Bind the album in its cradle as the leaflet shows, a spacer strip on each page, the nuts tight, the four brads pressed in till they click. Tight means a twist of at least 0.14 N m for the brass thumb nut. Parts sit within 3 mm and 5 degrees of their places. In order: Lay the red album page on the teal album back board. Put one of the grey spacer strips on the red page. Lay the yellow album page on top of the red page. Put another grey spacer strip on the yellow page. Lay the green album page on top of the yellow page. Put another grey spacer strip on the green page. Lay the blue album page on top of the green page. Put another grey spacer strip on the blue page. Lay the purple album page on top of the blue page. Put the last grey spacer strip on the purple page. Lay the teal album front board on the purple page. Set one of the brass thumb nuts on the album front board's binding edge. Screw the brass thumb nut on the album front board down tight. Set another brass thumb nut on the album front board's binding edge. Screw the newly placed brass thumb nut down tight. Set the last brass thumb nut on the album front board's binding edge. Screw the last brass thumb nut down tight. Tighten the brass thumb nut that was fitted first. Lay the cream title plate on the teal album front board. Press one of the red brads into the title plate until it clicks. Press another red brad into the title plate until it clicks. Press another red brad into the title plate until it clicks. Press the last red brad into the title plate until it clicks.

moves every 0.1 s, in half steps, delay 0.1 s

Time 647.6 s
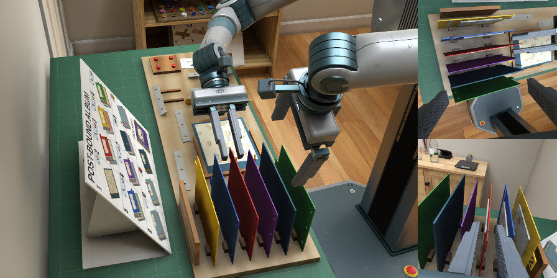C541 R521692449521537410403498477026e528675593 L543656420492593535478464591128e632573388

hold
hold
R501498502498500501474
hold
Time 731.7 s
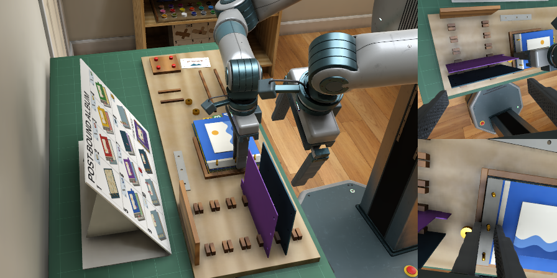C541 R528719476504600501478500597021e526659561 L543656420492593535478464591128e632573388

hold
hold
R501490502
R501472502
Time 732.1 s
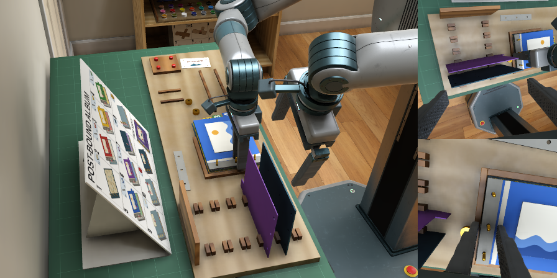C541 R528719477504600501478500597029e526659561 L543656420492593535478464591128e632573388

R501452502493494497497
R501434502484486494500
R499434503468472488500
R498442501454460483500e484520583
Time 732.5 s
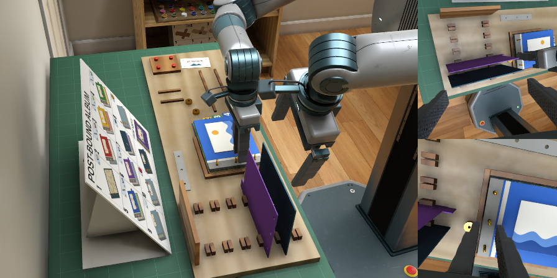C541 R528711476506600494472508596026e524656565 L543656420492593535478464591128e632573388

R499452503442448479500
R499458503435444476500
R499458503434442477500
R501458502433442480500
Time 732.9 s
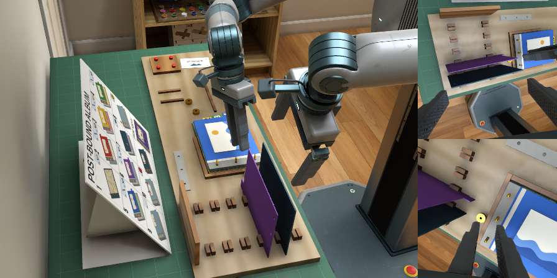C541 R528704476524591467449541576026e523662581 L543656420492593535478464591128e632573388

R502458499434444492500
R503462493434448506500
R501466484435454522500
R500470476438460540500
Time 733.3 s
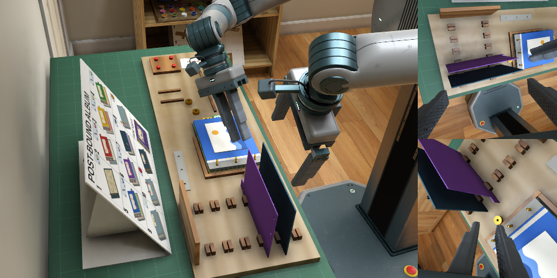C541 R528698475537576447431561539026e525670590 L543656420492593535478464591128e632573388

R501470470438466552500
R501472466437470560500
R502470464436472563500
R504470463436472563500
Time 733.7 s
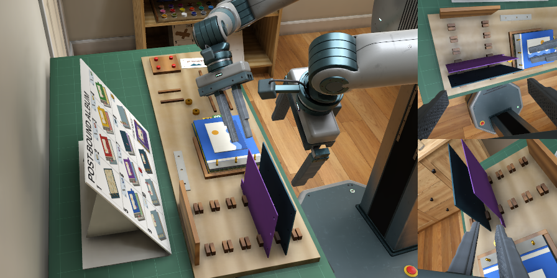C541 R528694470527564428411545506026e529677596 L543656420492593535478464591128e632573388

R505468465438474562500
R506470467440474561500
R505470472447478553500
R505476479458482541500
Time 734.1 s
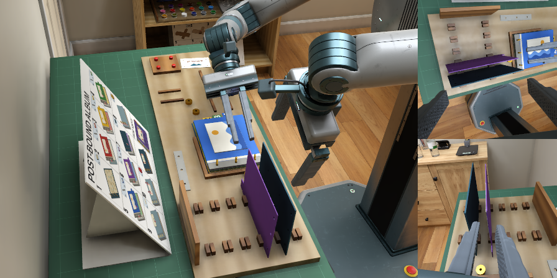C541 R528690464521546414402511483026e535685600 L543656420492593535478464591128e632573388

R504484488472488526500
R503490493483494514500
hold
hold
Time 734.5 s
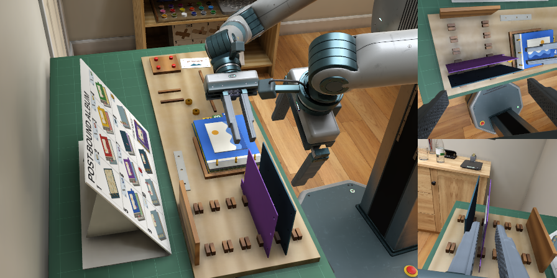C541 R528688462520538410403497477026e537688601 L543656420492593535478464591128e632573388

hold
hold
R504502492
R507508478
R511518456
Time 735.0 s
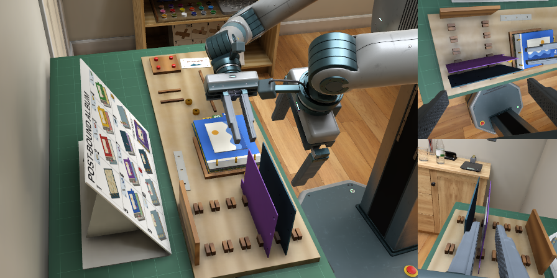C541 R529688461520537409403497477026e538689600 L543656420492593535478464591128e632573388

R514524442
R515522444
R514518457
R509508474
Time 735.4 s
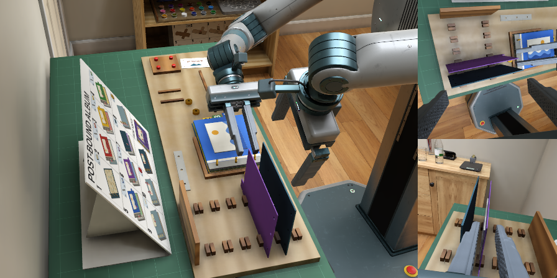C541 R531692453520537409403497477026e539691592 L543656420492593535478464591128e632573388

hold
hold
R501498502501500502474
hold
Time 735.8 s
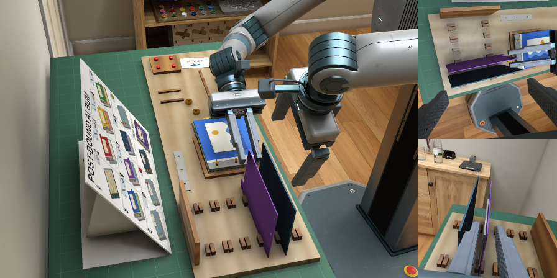C541 R531692450520537409403497477026e539691590 L543656420492593535478464591128e632573388

hold
hold
hold
hold
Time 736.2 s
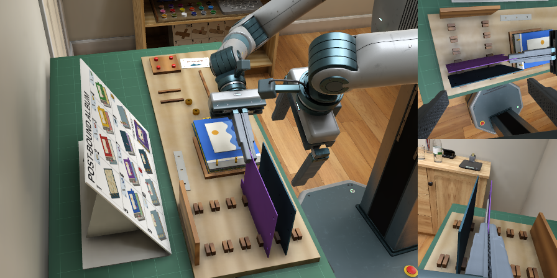C541 R531692450520538410403497477001e539691590 L543656420492593535478464591128e632573388

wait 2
R501480504
R498458508500500500500
R496432522499500498500
R489422541
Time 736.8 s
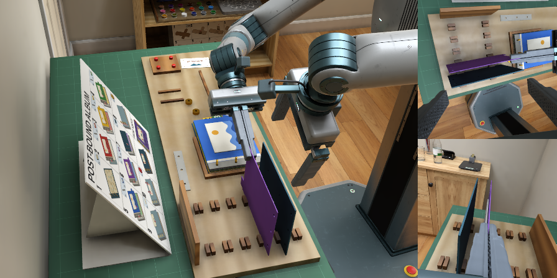C541 R531688451520538410403498478001e537689591 L543656420492593535478464591128e632573388

R484432576499500498500
R476454611
R469474640
R464486656499498498500e514494631
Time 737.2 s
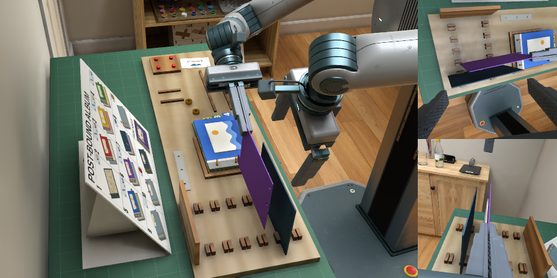C541 R527679465520538410402498478001e535685603 L543656420492593535478464591128e632573388

R464494663501498497500
R465496665
R465498657502500492500
R463500644503500483500
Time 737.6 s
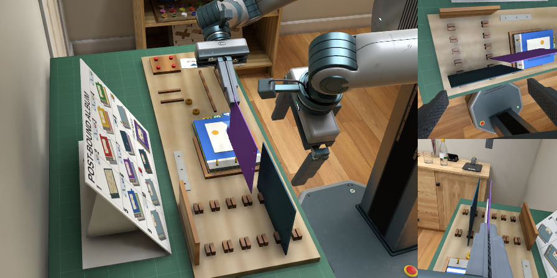C541 R521679491521538410403500478001e538683625 L543656420492593535478464591128e632573388

R460506619509500467500
R458510594515500451500
R456514567521502435500
R457516547526502421500
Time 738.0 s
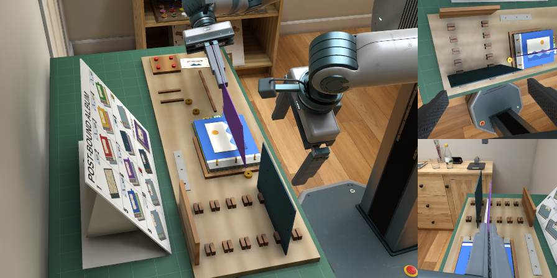C541 R514680507529538412405524479001e540679634 L543656420492593535478464591128e632573388

R459520533527504416500
R462526526529504412500
R465538519528506410500
R469550511528506410500
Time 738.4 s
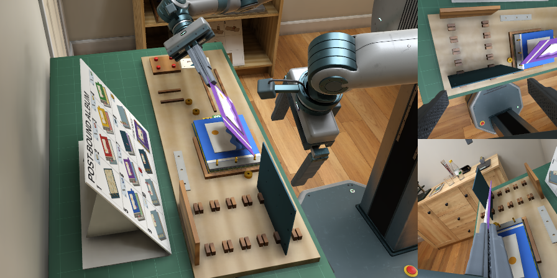C541 R508685512545534417427568488001e536676629 L543656420492593535478464591128e632573388

R476564507528508413500
R481576501529508415500
R486580500527510419500
R493580500526508424500
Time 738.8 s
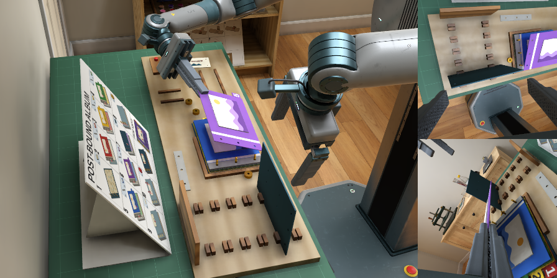C541 R504696512555522420467594503001e534679619 L543656420492593535478464591128e632573388

R496566501521508439500
R498550501517506457500
R499528503510504476500
hold
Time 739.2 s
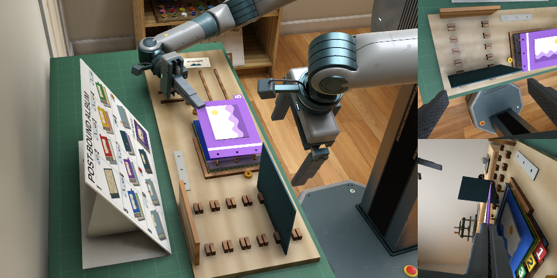C541 R503705512557513419495599513001e535682614 L543656420492593535478464591128e632573388

hold
hold
hold
R502502499
R502506499
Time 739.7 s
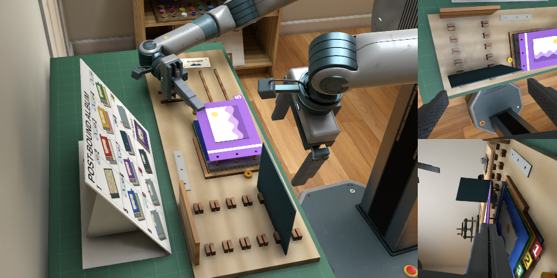C541 R503706512557513419497599514001e535682613 L543656420492593535478464591128e632573388

R502510499
R501512502
R501512502503500501500
R503510501506502501500
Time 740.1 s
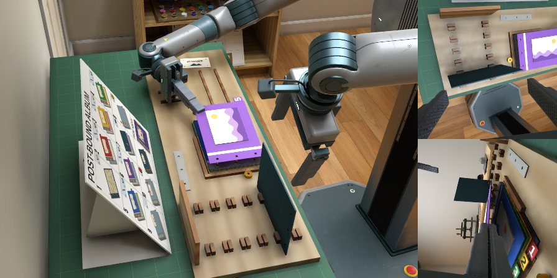C541 R503708512557514419497599514001e535683612 L543656420492593535478464591128e632573388

R503508501508502502500
R503510501509502503500
R502508499508500502500
hold
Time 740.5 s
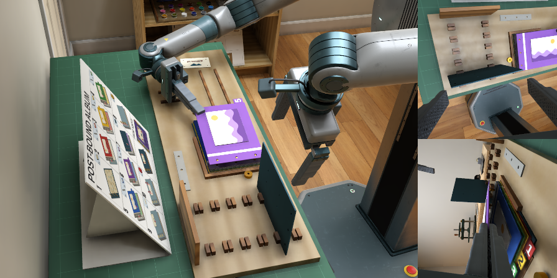C541 R503709512557516419496599517002e535682613 L543656420492593535478464591128e632573388

R502506499
hold
hold
R503496501504500502500
R502488503500500500500
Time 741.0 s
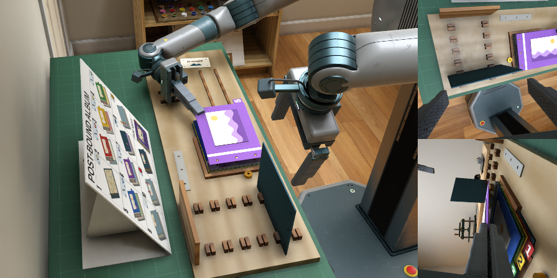C541 R503709512557515419497599516002e534682612 L543656420492593535478464591128e632573388

R502482503497500499500
R501480504494500499500
R501480504
hold
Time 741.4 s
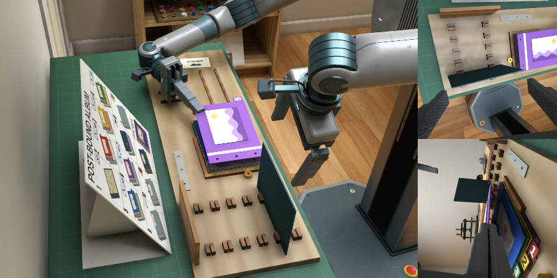C541 R503706512557513419497599514001e535682613 L543656420492593535478464591128e632573388

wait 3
R503498501
hold
R504498499
hold
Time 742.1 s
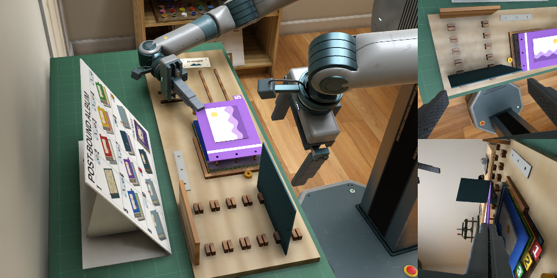C541 R503706512557513419497599514001e535682613 L543656420492593535478464591128e632573388

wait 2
R504500502
R502504503500502500500
R502508503
R502510503
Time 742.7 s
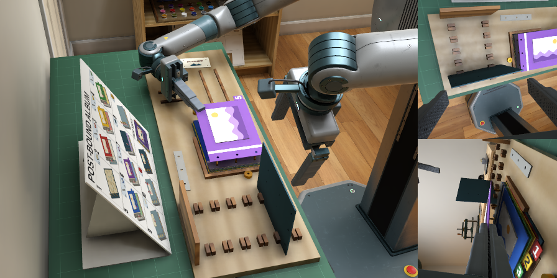C541 R503706512557513419497599514001e535683613 L543656420492593535478464591128e632573388

R502510503503500501500
R503510501507500503500
R502508499509500503500
R502508499511500502500
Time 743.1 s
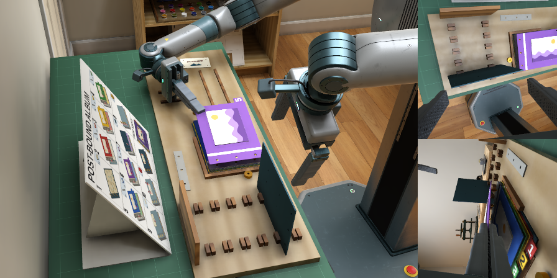C541 R503708512557515419496599516001e535682613 L543656420492593535478464591128e632573388

R502508499
hold
hold
hold
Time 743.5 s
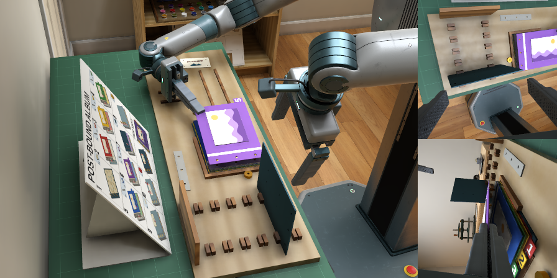C541 R503709512557516419496598517002e535682613 L543656420492593535478464591128e632573388

hold
R503496501504500502500
R503488501500500500500
R504482502497500499500
R502480503494500499500
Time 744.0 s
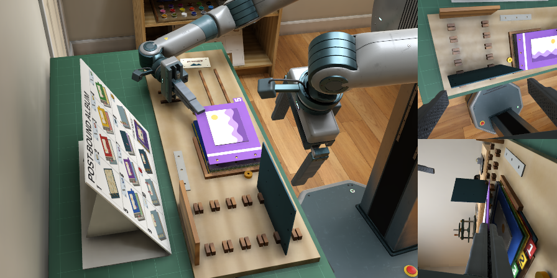C541 R503708512557516419497599517001e535682613 L543656420492593535478464591128e632573388

R502482503
hold
hold
hold
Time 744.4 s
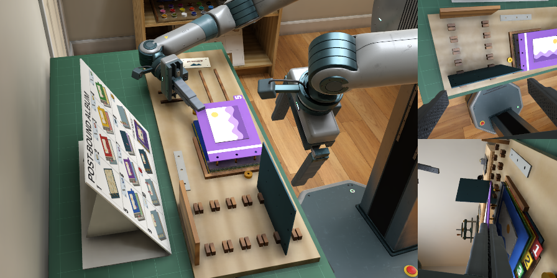C541 R503706512557514419497599515001e535682614 L543656420492593535478464591128e632573388

hold
R501500502
R501504502
R501508502
R501512502
R503512501503500501500
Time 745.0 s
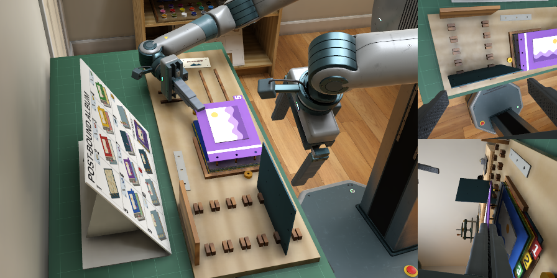C541 R503707512557514419497599515001e535682613 L543656420492593535478464591128e632573388

R503510501507500503500
R502508499509500503500
R502508499509500503500
hold
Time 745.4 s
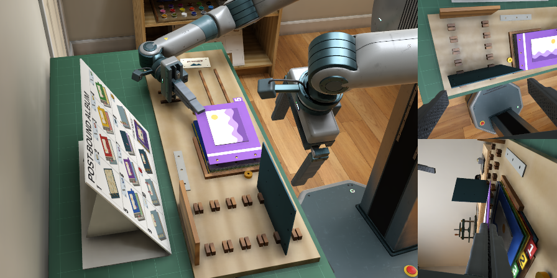C541 R503708512557516420496598517001e534682613 L543656420492593535478464591128e632573388

R502506499507502503500
hold
hold
hold
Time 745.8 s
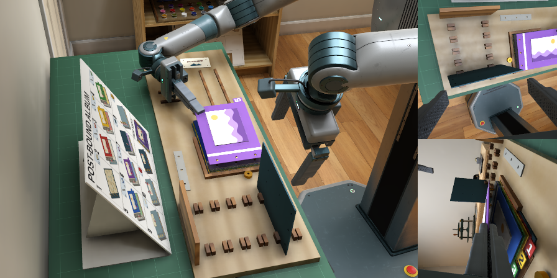C541 R503709512557518420496598519001e534682613 L543656420492593535478464591128e632573388

R503498501
hold
hold
R501492502497500499500
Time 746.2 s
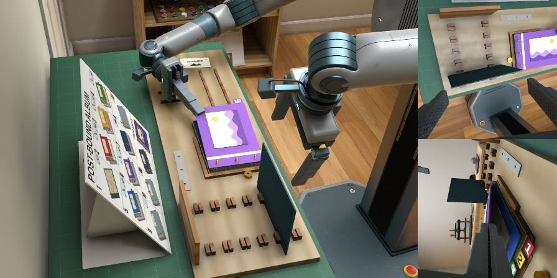C541 R503709512556519420495598520001e534681614 L543656420492593535478464591128e632573388

R502482503494500499500
R502476503492500498500
R502474503489500498500
R502480503
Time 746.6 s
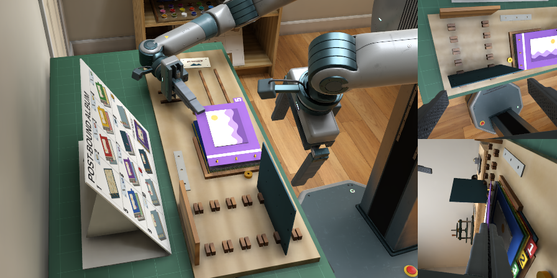C541 R503707512557517419496598518001e534682614 L543656420492593535478464591128e632573388

hold
hold
hold
hold
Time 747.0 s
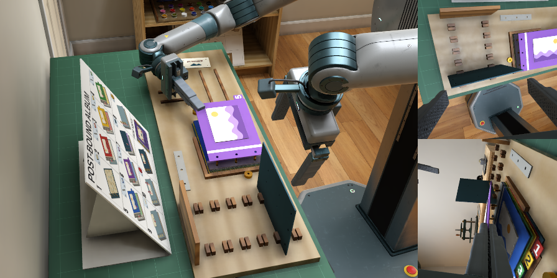C541 R503705512557514419496599515001e535682614 L543656420492593535478464591128e632573388

R501504502499500498500
R501508502498500497500
R501512502
R501512502
R503512501503500501500
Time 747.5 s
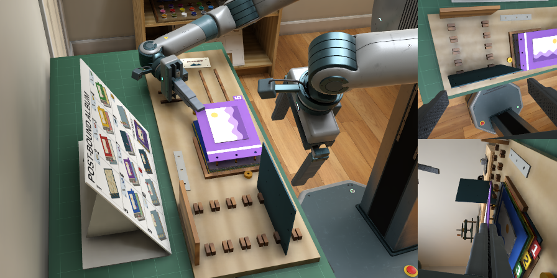C541 R503707512557513419498599514001e535683613 L543656420492593535478464591128e632573388

R503510501506500501500
R503508501508500502500
R503508501509500503500
hold
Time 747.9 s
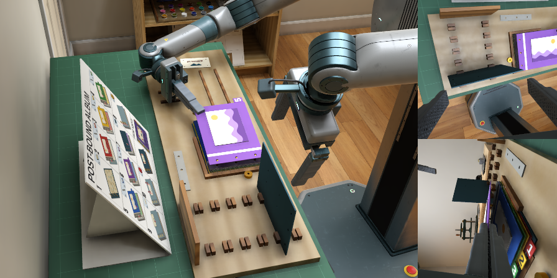C541 R503709512557515419497599517001e535682613 L543656420492593535478464591128e632573388

hold
hold
hold
R501490502497500499500
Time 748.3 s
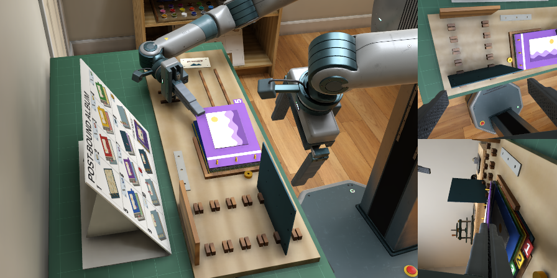C541 R503710512557518420496598519001e534682613 L543656420492593535478464591128e632573388

R502482503493500497500
R501476504491500497500
R501476504489500498500
R502480503
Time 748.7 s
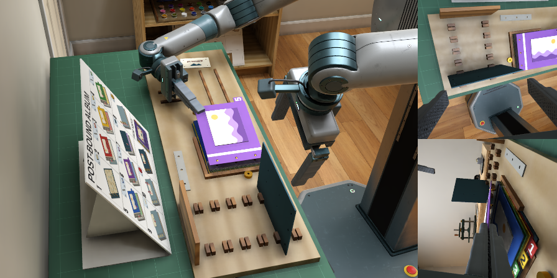C541 R503707512557514419497599516001e535682613 L543656420492593535478464591128e632573388

hold
hold
hold
R501498502
hold
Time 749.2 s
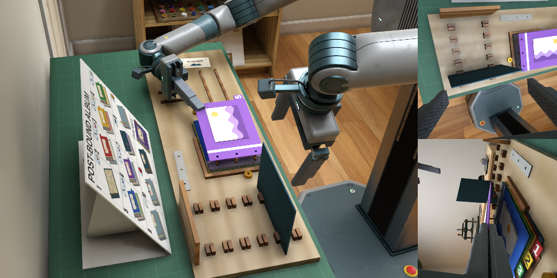C541 R503706512557513419497599514001e535682614 L543656420492593535478464591128e632573388

hold
R501502502
R501506502
R502510503
R502512503
R503510501503500501500
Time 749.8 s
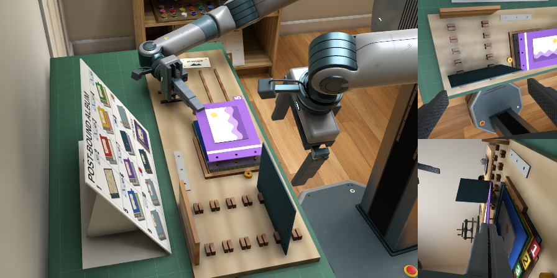C541 R503707512557513419497599514001e535683613 L543656420492593535478464591128e632573388

R503508501506500501500
R502506499507500500500
R501504502506500501500
hold
